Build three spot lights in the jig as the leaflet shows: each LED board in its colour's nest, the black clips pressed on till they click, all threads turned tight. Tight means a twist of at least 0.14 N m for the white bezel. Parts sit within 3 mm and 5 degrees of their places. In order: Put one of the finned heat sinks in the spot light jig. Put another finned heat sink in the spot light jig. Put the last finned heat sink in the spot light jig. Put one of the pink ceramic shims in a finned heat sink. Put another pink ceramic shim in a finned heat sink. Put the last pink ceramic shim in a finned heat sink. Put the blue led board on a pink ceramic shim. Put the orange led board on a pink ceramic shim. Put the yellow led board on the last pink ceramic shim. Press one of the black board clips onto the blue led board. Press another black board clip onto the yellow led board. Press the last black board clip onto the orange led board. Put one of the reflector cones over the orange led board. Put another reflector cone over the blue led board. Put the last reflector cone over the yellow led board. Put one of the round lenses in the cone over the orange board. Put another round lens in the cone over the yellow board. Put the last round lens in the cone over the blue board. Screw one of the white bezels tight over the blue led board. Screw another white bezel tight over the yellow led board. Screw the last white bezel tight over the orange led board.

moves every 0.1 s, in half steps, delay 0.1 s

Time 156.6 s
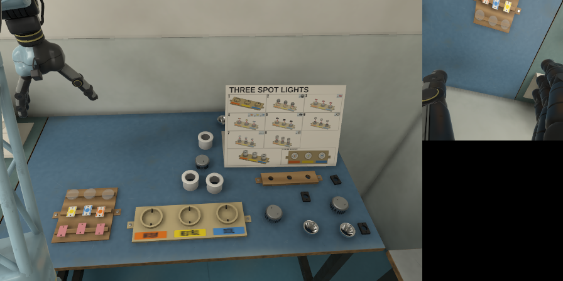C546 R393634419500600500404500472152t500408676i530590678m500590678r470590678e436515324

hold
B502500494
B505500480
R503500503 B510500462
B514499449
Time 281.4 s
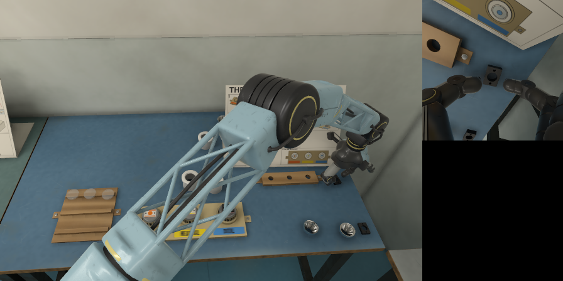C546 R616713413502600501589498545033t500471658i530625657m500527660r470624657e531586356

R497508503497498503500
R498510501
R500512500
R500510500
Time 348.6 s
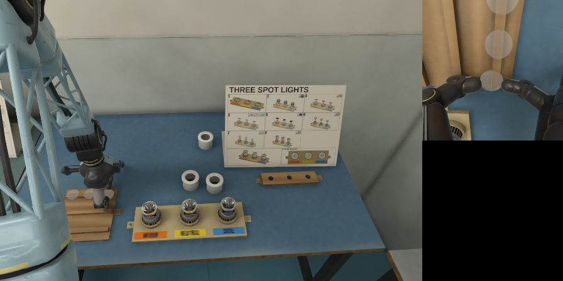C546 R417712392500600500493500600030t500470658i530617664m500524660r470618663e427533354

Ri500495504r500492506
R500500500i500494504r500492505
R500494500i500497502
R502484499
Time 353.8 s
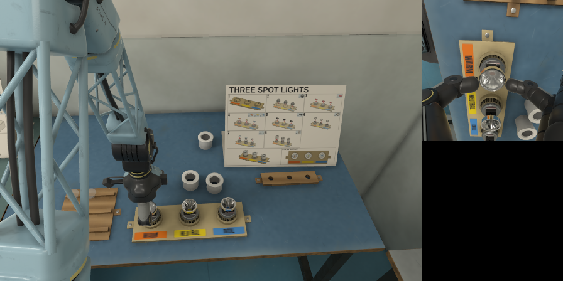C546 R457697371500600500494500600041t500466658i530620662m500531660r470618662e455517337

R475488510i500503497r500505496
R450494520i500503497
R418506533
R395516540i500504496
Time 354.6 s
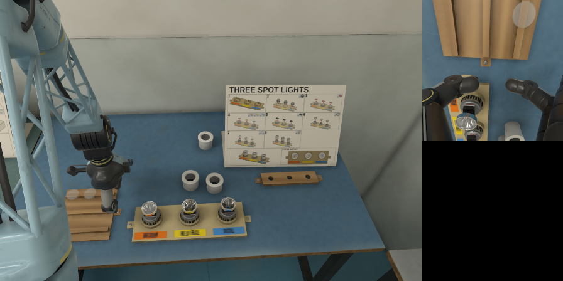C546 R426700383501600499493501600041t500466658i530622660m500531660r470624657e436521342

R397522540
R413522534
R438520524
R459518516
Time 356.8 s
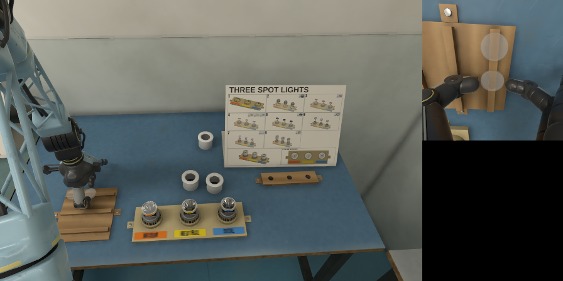C546 R402712393500600500493500600039t500468658i530621660m500530660r470624657e416535352

Rm500495500
Rt500503500m500495500
Rt500499500m500499500
Rt500500499i500501499m500496498r500496503
Rt500501498i500497502r500493506
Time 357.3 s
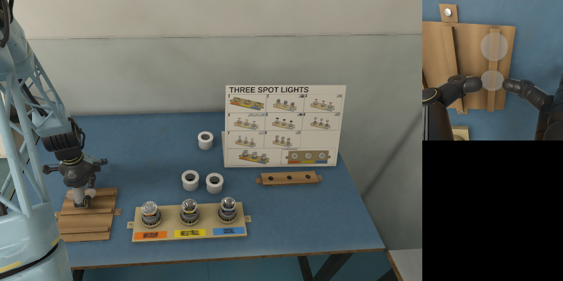C546 R402711393500600500493500600031t500471658i530621661m500526660r470624657e416535352

Rt500503498i500495504m500495498r500492506
Ri500495504r500492506
Ri500497502r500492506
Rr500492505
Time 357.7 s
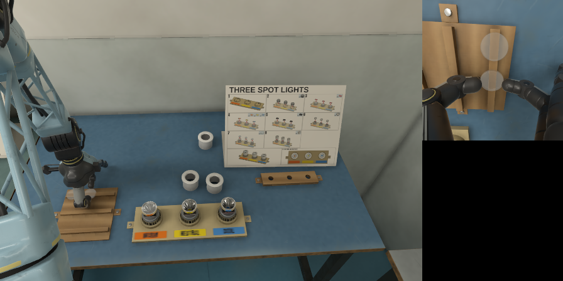C546 R402712392500600500493500600031t500471658i530613667m500525660r470615664e416535352

Rr500492505
R500498500i500502499r500492505
R500492500r500493504
R502480500r500493504
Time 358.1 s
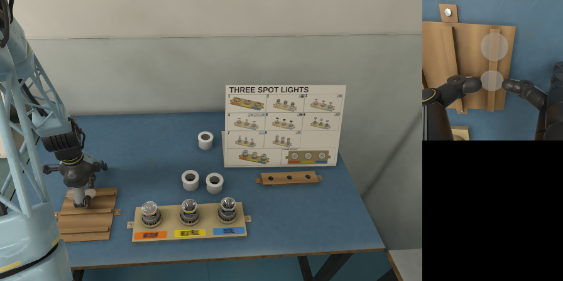C546 R402711393500600500493500600031t500471658i530609670m500525660r470606671e416535352

R508456500
R523436500
R565436504
R607452508
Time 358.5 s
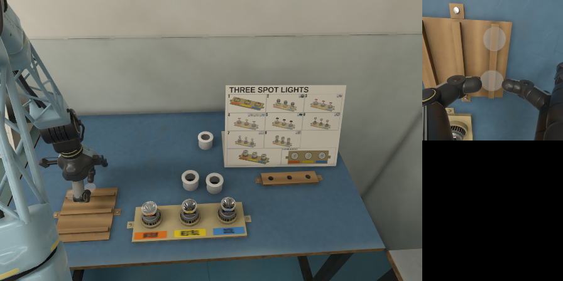C546 R406702393500600500493500600031t500471658i530611668m500525660r470600674e419529347

R633472511
R639484506
R639488498
R638488485
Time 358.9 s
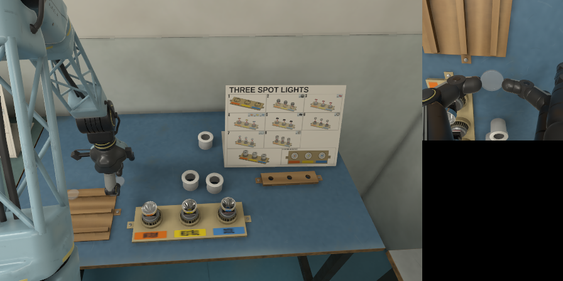C546 R432696394500600500493500600031t500471657i530611668m500525660r470600674e437523344

R635488470
R630488456
R628490443
R622490440
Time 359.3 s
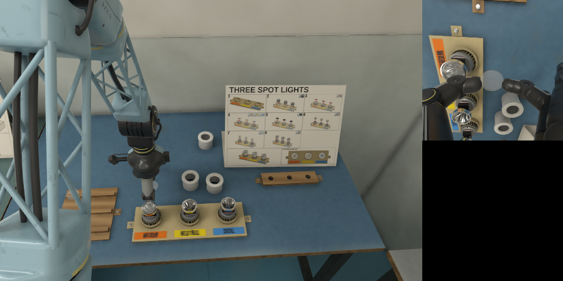C546 R460694387499600500492500600031t500471657i530611668m500525660r470600674e455519340

R609492443
R592496453
R569500464
R549504475
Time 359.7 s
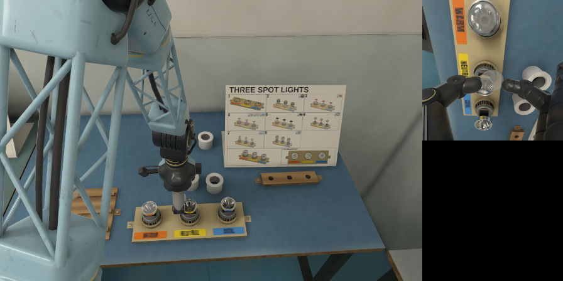C546 R481692376499600500493500600031t500471657i530611668m500525660r470600674e470516333

R528508486
R512512493
R502510499
hold
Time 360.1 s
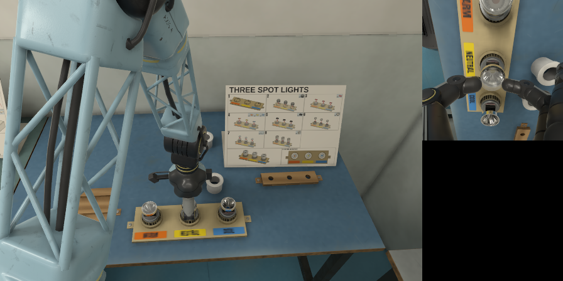C546 R486694374500600500493500600031t500471657i530611668m500525660r470600674e474517332

R500500500
hold
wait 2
R500504500
R500508502
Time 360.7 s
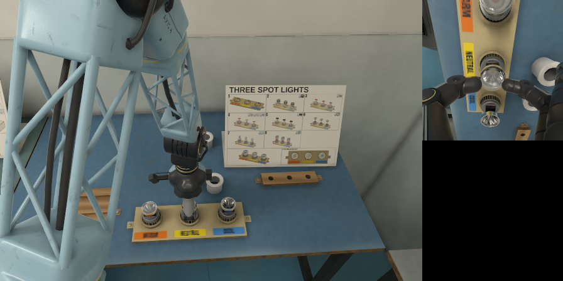C546 R486694374500600500493500600031t500471657i530611668m500525660r470600674e474517333

R500508502
R500506500
R500506498
R500508500
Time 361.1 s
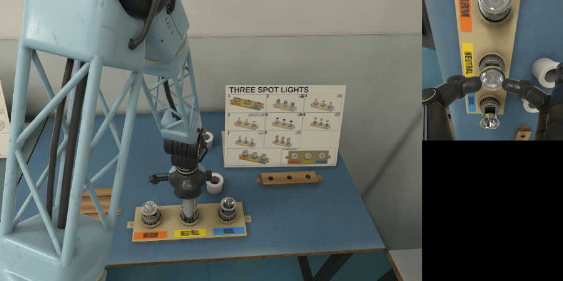C546 R486696374500600500493500600031t500471657i530611668m500525660r470600674e474518334

R500510500
R500510500
R500500500
hold
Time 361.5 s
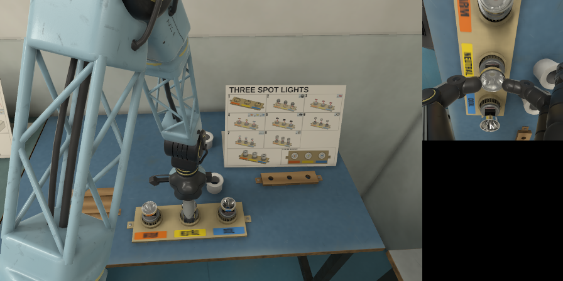C546 R486697374500600500493500600031t500471657i530611668m500525659r470600674e475519336

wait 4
Rt500503499
Rt500502500m500498500
R500500500500502500500t500499500m500500501
Rm500501500
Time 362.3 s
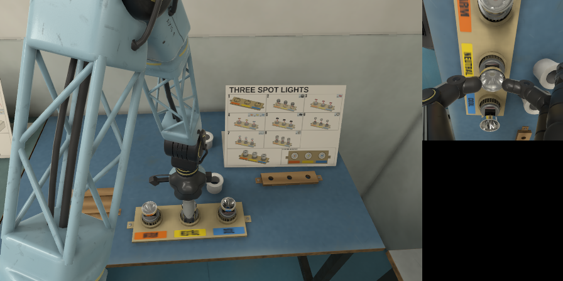C546 R486697374500600500493500600031t500471657i530611668m500525660r470600674e475519335

hold
Rt500498500m500502500
Rt500497500m500503500
Rt500496500m500505500
Rt500496500m500505500
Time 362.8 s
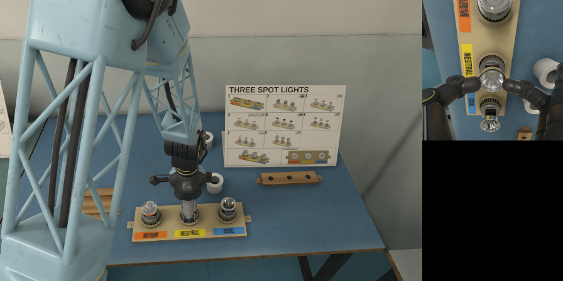C546 R486697374500600500494500600033t500469657i530611668m500526659r470600674e475519335

Rt500498500
Ri500501499m500501500r500502499
Rt500501500i500507495r500513493
Ri500509493r500518488
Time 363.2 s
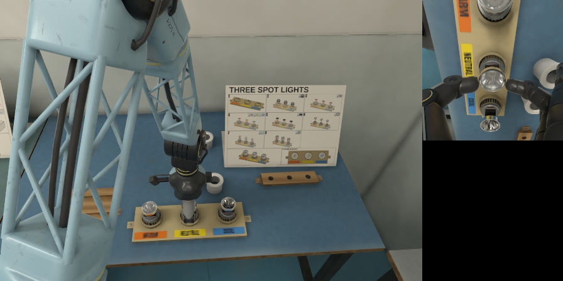C546 R486697374500600500494500600041t500466657i530611668m500531660r470600674e475519335

Ri500510492m500500501r500516489
R500494500t500500501i500508493r500512490
R496486501500498500500r500508493
R472478505r500506495
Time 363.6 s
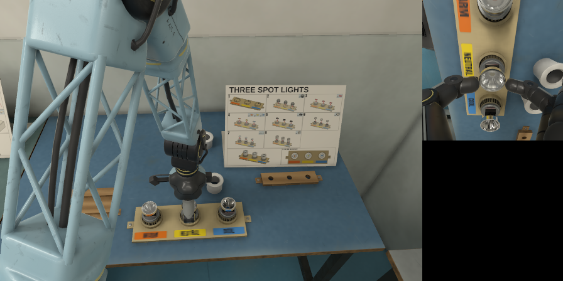C546 R486697374500600500494500600040t500467657i530621660m500531660r470618662e475519335

R442476510
R403482517i500501499e451488496
R377492521e456494503
R370498523e456502512
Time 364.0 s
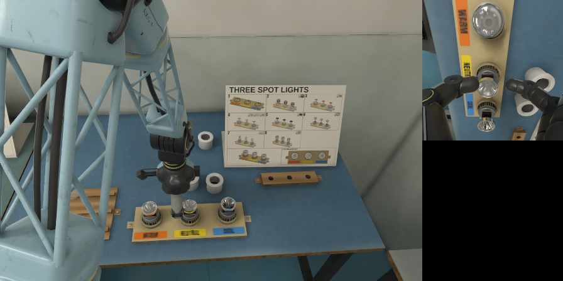C546 R475692376500600500493500600041t500467658i530624657m500531660r470625657e468516333

R372500524e445504515
R370500523e434504516
R369500523
R366500524
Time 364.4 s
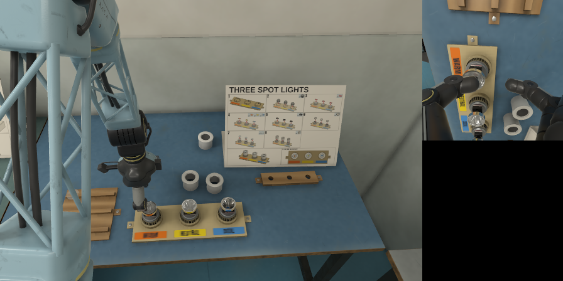C546 R449692381500600500493500600041t500467658i530625657m500531660r470625657e455516336

R366500524
R364500524
R362500523
R362504525
